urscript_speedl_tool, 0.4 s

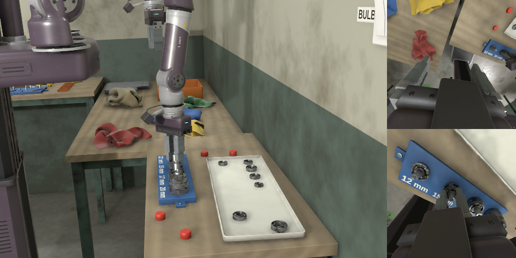R -68 421 1170, 0 100 0, 78 0 -63, 22. L -135 140 1511, 0 100 1, 27 0 -96, 94. Base. Camera 473, -1 28 96, 100 4 0

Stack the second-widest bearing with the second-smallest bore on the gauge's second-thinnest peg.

speedl(in_tool([0.002, 0.001, -0.020, 0.00, 0.00, 0.00]), a=5) # right
rq_move(196) # right
speedl(in_tool([0.003, 0.000, 0.001, 0.00, 0.00, 0.00]), a=5) # left
rq_move(0) # left
set_base([0.000, 0.000, 0.000])
